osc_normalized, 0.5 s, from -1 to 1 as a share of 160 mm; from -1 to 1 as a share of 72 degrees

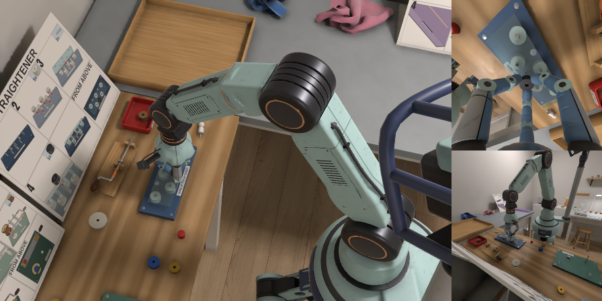R 383 -232 57, 1 -1 -100, 18 -98 1, 19, tips 0 -18 146, 15 8 146, -15 9 146. Base. Camera 327 500 1242, -5 -55 -83, -100 2 4

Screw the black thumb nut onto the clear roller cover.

[-0.005, -0.001, -0.001, 0.006, -0.002, -0.835, 0.95, 0.000, 0.000, 0.000, 0.000, 0.000, 0.000, 0.000, 0.000, 0.000, 0.000, 0.000, 0.000]
